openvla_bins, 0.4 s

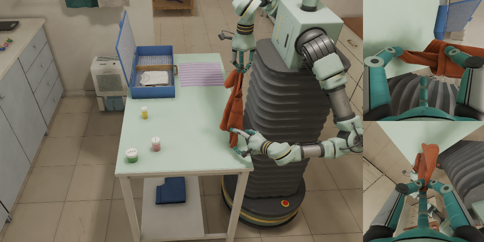R 231 -204 1138, 3 78 63, 88 -32 35, 0, tips 0 -4 147, 3 9 147, -10 4 149. L 261 72 1321, -57 -24 79, -58 -56 -59, 96, tips 0 57 147, 48 -28 147, -48 -28 147. Base. Camera 1855, -1 -75 -66

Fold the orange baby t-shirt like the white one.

128 128 128 128 128 128 89 128 128 128 128 128 128 128 128 128 111 118 148 128 128 128 179 128 128 128 128 128 128 128 128 128 128 128 128
